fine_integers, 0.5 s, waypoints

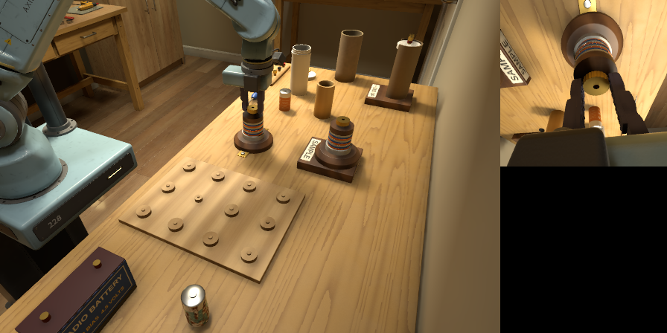R 498 331 103, 1 2 -100, -100 -8 -1, 27. Camera 785 -280 473, -35 69 -63, 90 44 -2
49820,33112,10289,-22926,21238,116,2651

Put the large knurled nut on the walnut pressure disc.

49591,32279,10386,-15742,27080,133,1691
